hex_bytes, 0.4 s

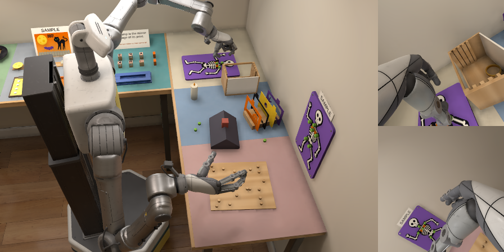R 123 938 669, 68 -3 73, 73 0 -68, 104, tips 9 -10 133, 25 112 135, 7 113 135, -11 113 131. L 178 1109 1449, 7 100 2, -97 7 -23, 23, tips 15 -23 122, 17 -78 123, 7 -47 80, -10 -43 71. Base. Camera 1233, 0 75 66, 100 0 0

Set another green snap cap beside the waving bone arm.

7FD8067FF800800800000800800800800800800800800800800800800C627686D08097B4802C64800800800800800800800800800800800800800800800
